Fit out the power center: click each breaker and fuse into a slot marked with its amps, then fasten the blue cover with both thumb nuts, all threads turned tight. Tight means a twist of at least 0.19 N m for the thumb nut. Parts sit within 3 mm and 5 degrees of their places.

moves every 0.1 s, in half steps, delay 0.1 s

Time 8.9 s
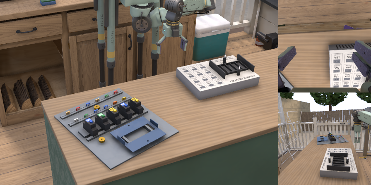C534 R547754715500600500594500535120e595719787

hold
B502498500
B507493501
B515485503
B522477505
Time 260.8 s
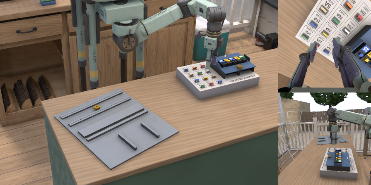C534 R586748677501600500544499590038e569714761

R392502463500480503500e503492470
R391502462499478501500e508498461
R392500463499478501500e508500453
R391500462499480501500e502490448
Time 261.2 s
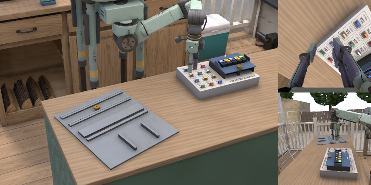C534 R564749669501600500530500595038e569712756

R388500462500480503500
R392500463500480503500e495480438
R392500463499480501500e497488429
R392500463499480501500e498498419
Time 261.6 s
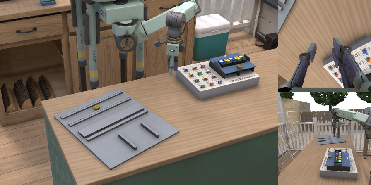C534 R542749661501600500516500599038e569708744

R390500463500478500500e495502408
R392500463500478500500e492508403
R391500462499480501500e481500403
R395500463499480501500e475502403
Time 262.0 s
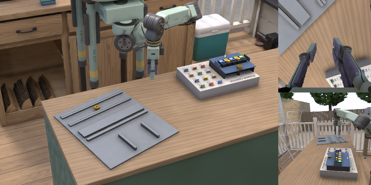C534 R519749653501600500500500600038e568708725

R392500463499478501500e469508395
R392502463500480503500e461506398
R392502463500480503500e451504400
R392502463499480501500e442504403
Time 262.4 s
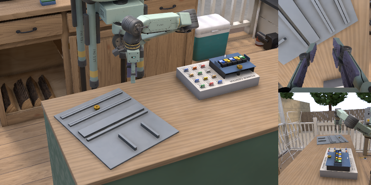C534 R497749645501600500486500599038e561708704

R392504463499478501500e436498413
R397516465499480501500e434512412
R404536468499482501500e439520422
R420560472499484501500e449522437
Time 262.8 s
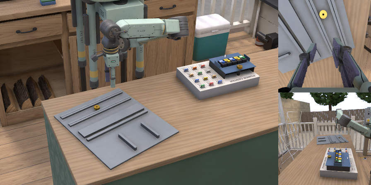C534 R475750637500600500471500596038e548709685

R441578478499488501500
R466582487499494501500
R484578494
R496562496499498501500
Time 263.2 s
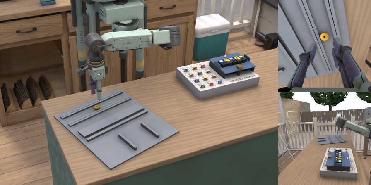C534 R461764632500600501463500593038e540714674

R500542500
R500526500
hold
R501502499
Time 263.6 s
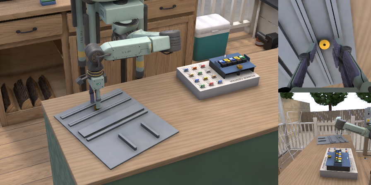C534 R460774632500600500462500593038e541718672

hold
hold
R500506500
R500510500
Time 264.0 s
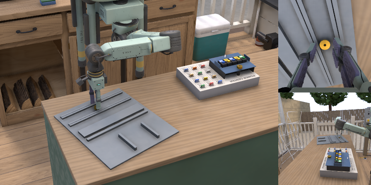C534 R461775632500600500462500593038e541718672

R503514500
R503512500
R500508500
R499504501
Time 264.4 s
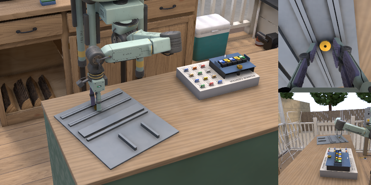C534 R461777632500600500462500593038e542719672

hold
hold
R500500500501500499462
hold
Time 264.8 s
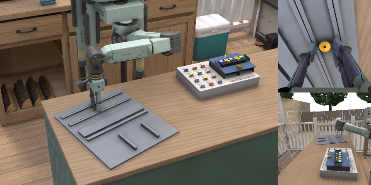C534 R461778632500600500462500593038e542719672

hold
hold
hold
hold
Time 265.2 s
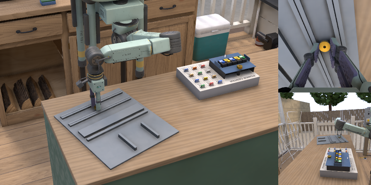C534 R461778632500600501462500593024e541719672

hold
hold
hold
hold
R500482500
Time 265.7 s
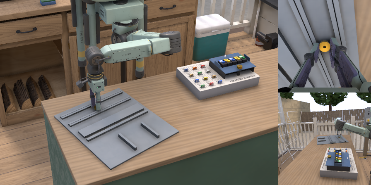C534 R461778632500600500462500593023e541719672

R501460501
R506432503500496500500
R512412505500492500500
R523402513499480499500e509482517
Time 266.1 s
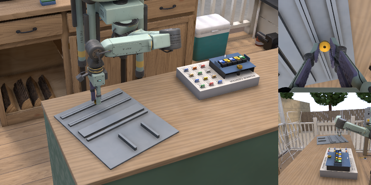C534 R462767632500600500460500592023e541716673

R539402522499468499500e519482526
R562418533500450500500
R581436542501436501500
R594464551503424500500
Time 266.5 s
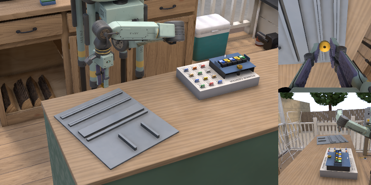C534 R471749638500600499437501577023e545710680

R597486554503420500500e567504584
R601498555501414499500e569514591
R601502553501416499500e559504604
R601502555501416499500e549492618
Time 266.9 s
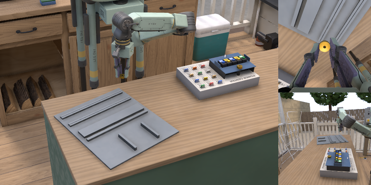C534 R491745649500600499405500530023e559708700

R603500557501416499500
R603500557503416500500
R601500555501416501500
R603500554500416500500
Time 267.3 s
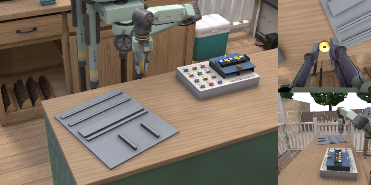C534 R512745661500600500404500471023e568707725

R604500555501416499500e503504617
R604500555501416499500e507526596
R604502555501416499500e502528592
R601502555501418499500e495524588
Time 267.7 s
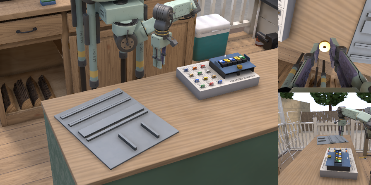C534 R534745673500600499439499421023e569709750

R600500554501418499500e485512584
R601500555501416499500e475504583
R603500554500416500500
R603500554500418500500e474504563
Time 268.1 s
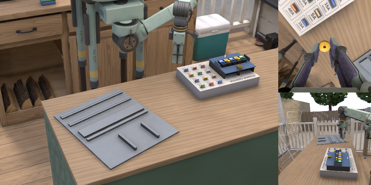C534 R554746685499600500494500400023e566713768

R603500554501416499500e477502552
R604500555501416499500e481504545
R603498557501416499500e482502538
R601500555501416499500e487506529
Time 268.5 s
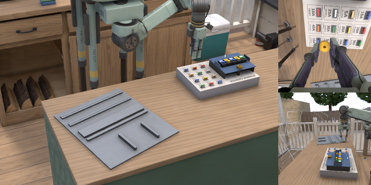C534 R575745697499600500552500415023e561713780

R603500554501416499500e489504520
R601500553501418499500e491498513
R603500554500418497500e496502507
R598506550500422497500e501506501
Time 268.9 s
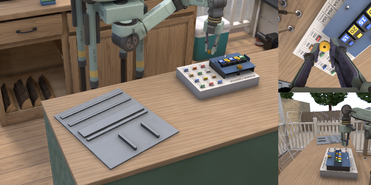C534 R596745709499600500591501460023e558714785

R592512547501426499500
R578520539501438499500
R556526527501456499500
R532530513500474497500
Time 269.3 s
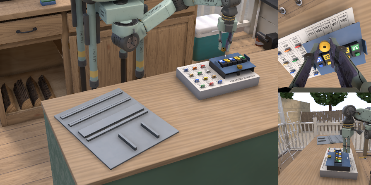C534 R614748719499600500600501508023e559715785

R511528502
R501518499
hold
hold
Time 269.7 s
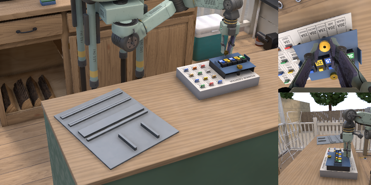C534 R616753720501600500599499515023e559716786

hold
R500500497
R500502497
R499506499
R500510500
R500512500
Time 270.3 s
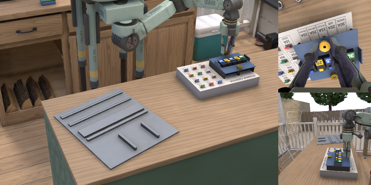C534 R616754719501600500599500515023e559717786

R500512500
R500508500
hold
hold
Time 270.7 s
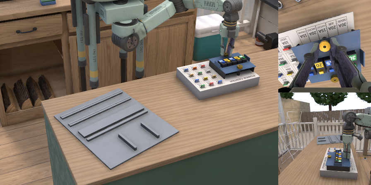C534 R616756720500600500599500515023e559718786

R500502500500528500500
R503502500500560500500
R503502500501588501500
R503502500500606500500e504508498
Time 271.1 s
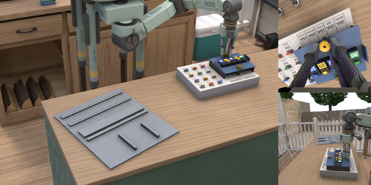C534 R616756720500600500600500495023e560719786

R503502500500616500500e500502500
R503502500500616500500
R503502500500620500500e500502500
R503502500500620500500e500498500
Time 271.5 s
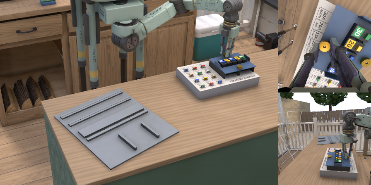C534 R616756720500600500567500426023e561721786

R503502500500620500500
R504502498500620500500e500500500
R504502498500620500500e499496499
R504502498499616499500
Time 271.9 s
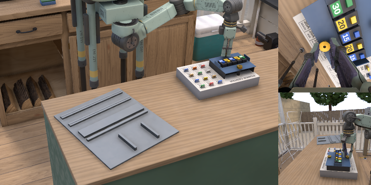C534 R616756720499600500488500401023e561721786

R504502498499620499500e499498501
R506502497499620499500
R504502496499618499500e503506500
R504502496499618499500e499496499
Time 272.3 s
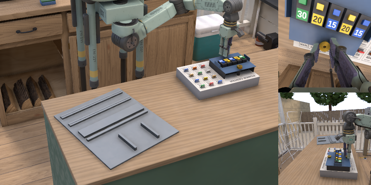C534 R616756720500600500418500443023e561721786

R504502496499618499500
R504502496500618500500e501502499
R503502497500618500500e499494499
R501502496499618499500
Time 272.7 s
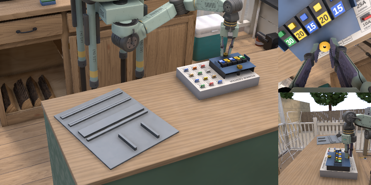C534 R616756720500600501403500523023e561721786

R501502496500620500500e503506500
R501504496499618501500e500498500
R501504496499618501500
R501504496500618500500e500500500
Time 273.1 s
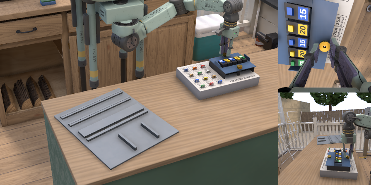C534 R616756720500600500453500588023e561721786

R500504497500616500500e497496500
R500504497500616500500
R500502497500600500500
R500502497500578500500
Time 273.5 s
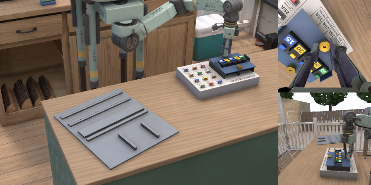C534 R616756720500600500534500594023e561721786

R501502499500546500500
hold
hold
hold
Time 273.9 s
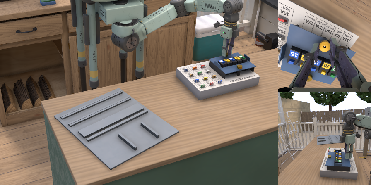C534 R616756720500600500566500575023e562724785

R501502499500500500511
hold
hold
hold
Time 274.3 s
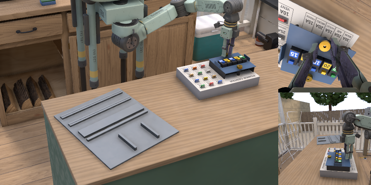C534 R617756719500600500566500575032e562724785

R499500501
hold
R500502500500484500500
R500506500500456500500
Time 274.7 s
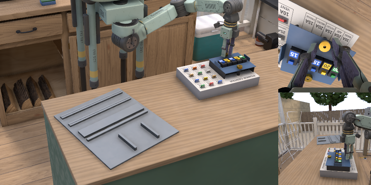C534 R616756720500600500565500576034e562724786

R500508500500424500500e490482505
R500506500500400500500
R500500500500386500500
R500500500499380499500
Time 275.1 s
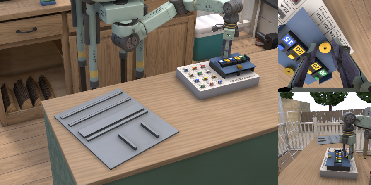C534 R616758720500600500511500599034e560721786

R500500500499380499500
R500500500500378500500e494488500
R500500500500378500500e499494499
R500500500500376500500e499496499
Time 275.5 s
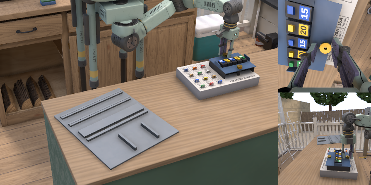C534 R616758720500600500431500573034e559716786

R500500500500378500500e500502500
R500500500500376500500
R500500500500378500500e501506501
R501498501499380499500
